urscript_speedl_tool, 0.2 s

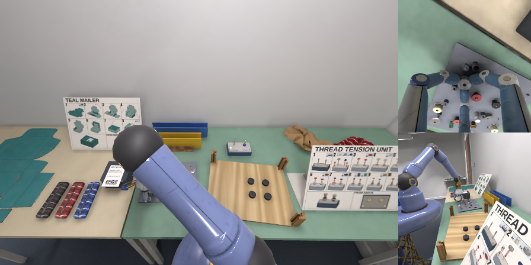R -223 770 399, 1 100 0, 3 0 100, 20, tips 0 -19 132, 15 9 132, -15 8 132. Base. Camera 789, 0 69 72, 100 0 0

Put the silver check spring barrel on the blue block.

speedl(in_tool([-0.043, 0.033, -0.094, 0.00, 0.00, -0.02]), a=5)
rq_move(246)
set_thumb([0.000, 0.000, 0.000])
set_index([0.000, 0.000, 0.000])
set_middle([0.000, 0.000, 0.000])
set_base([0.000, 0.000, 0.00])
